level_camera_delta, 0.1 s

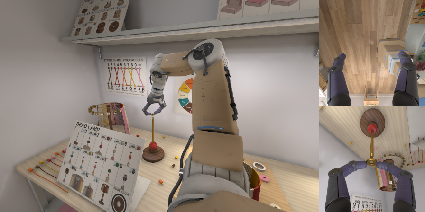R -39 276 654, -19 93 32, -86 0 -51, 20, tips 0 -19 130, 0 17 131. L -513 296 -284, 0 100 0, 36 0 93, 126, tips 0 75 146, 0 -74 147. Base. Head -69 19. Camera 550, 0 33 95, 100 0 0

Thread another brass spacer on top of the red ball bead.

R500503501500500500485t500503498i500495498 L500500500 B500500500 E500501
